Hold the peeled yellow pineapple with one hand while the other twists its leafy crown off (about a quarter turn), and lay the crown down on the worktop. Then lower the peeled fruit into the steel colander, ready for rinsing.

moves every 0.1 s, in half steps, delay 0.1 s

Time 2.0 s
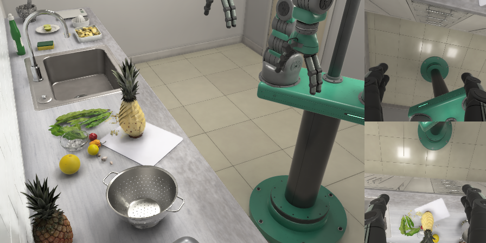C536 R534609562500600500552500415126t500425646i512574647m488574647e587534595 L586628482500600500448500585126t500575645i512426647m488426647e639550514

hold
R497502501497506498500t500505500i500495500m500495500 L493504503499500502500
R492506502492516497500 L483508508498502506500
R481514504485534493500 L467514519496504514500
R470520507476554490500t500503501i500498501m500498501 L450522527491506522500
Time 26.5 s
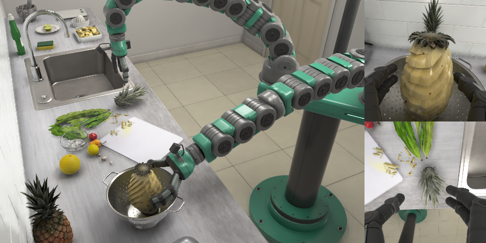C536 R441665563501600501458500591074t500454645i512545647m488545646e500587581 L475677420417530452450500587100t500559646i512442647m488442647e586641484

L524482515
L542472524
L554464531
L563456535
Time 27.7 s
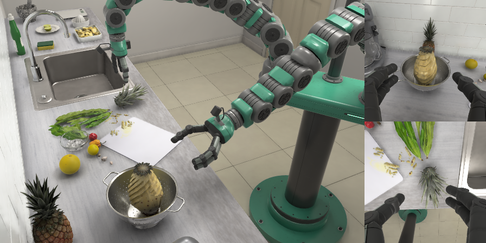C536 R441665562501600501458500591074t500454645i512545647m488545646e500587580 L503658437417530452450500587099t500558646i512443647m488443647e607602493

L502496501
hold
hold
hold
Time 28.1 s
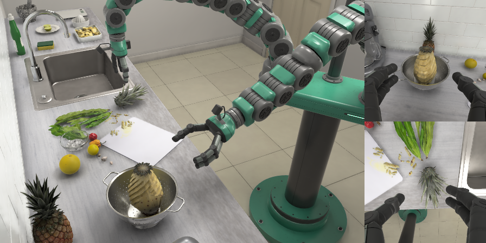C536 R441665563501600501458500591074t500454645i512545647m488545646e500587580 L504658437417530452450500587099t500558646i512443647m488443647e608601493

hold
hold
hold
hold
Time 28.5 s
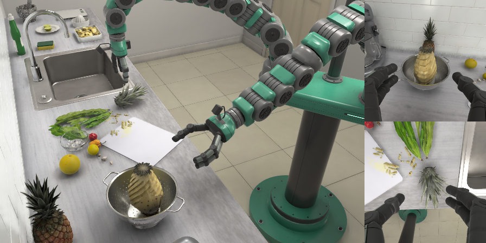C536 R441665563501600501458500591074t500454645i512545647m488545646e500587580 L504658437417530452450500587099t500558646i512443647m488443647e608601493

hold
hold
hold
hold
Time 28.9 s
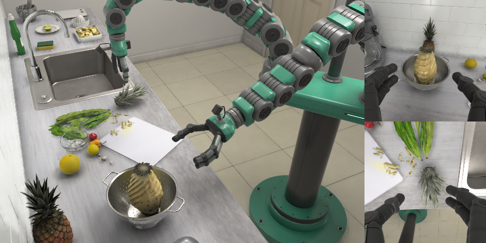C536 R441665563501600501458500591074t500454645i512545647m488545646e500587580 L504658437417530452450500587099t500558646i512443647m488443647e608601493

done
